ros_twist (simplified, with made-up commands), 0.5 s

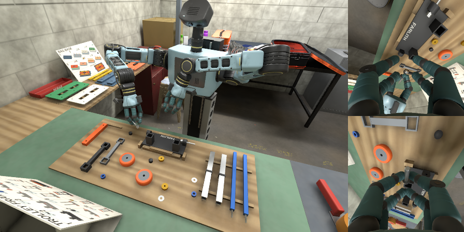R 475 -101 149, 20 32 -93, -91 -29 -30, 2, tips 19 -8 131, 19 10 132, -19 5 130, -19 -6 130. L 369 26 213, 26 -29 -92, 74 67 0, 23, tips 19 20 131, 19 -20 131, -19 -20 131, -19 20 131. Base. Camera 940 383 652, -70 -41 -58, -52 86 3

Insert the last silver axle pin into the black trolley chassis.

right_twist: {linear: {x: -0.108, y: 0.145, z: -0.098}, angular: {x: 0.78, y: -0.09, z: 0.22}}
right_gripper: {position: 0.000}
right_thumb: {thumb_x: 0.000, thumb_y: 0.000, thumb_z: 0.000}
right_index: {index_x: 0.000, index_y: 0.000, index_z: 0.000}
right_middle: {middle_x: 0.000, middle_y: 0.000, middle_z: 0.000}
right_ring: {ring_x: 0.000, ring_y: 0.000, ring_z: 0.000}
left_twist: {linear: {x: 0.000, y: -0.001, z: 0.000}, angular: {x: 0.00, y: 0.00, z: 0.00}}
left_gripper: {position: 0.023}
left_thumb: {thumb_x: 0.000, thumb_y: 0.000, thumb_z: 0.000}
left_index: {index_x: 0.000, index_y: 0.000, index_z: 0.000}
left_middle: {middle_x: 0.000, middle_y: 0.000, middle_z: 0.000}
left_ring: {ring_x: 0.000, ring_y: 0.000, ring_z: 0.000}
cmd_vel: {linear: {x: 0.000, y: 0.000}, angular: {z: 0.000}}
